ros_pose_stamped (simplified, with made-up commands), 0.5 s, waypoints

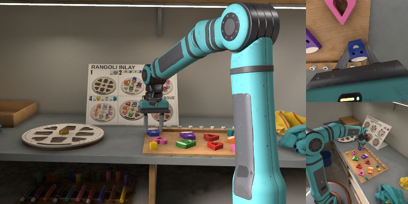R 456 470 29, 0 0 -100, -55 84 0, 49. Camera -779 -64 404, 90 39 -19, 40 -92 2
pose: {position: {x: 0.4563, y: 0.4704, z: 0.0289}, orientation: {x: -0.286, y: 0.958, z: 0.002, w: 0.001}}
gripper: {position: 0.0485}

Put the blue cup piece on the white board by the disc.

pose: {position: {x: 0.4522, y: 0.4830, z: 0.0559}, orientation: {x: -0.340, y: 0.940, z: 0.001, w: 0.000}}
gripper: {position: 0.0384}
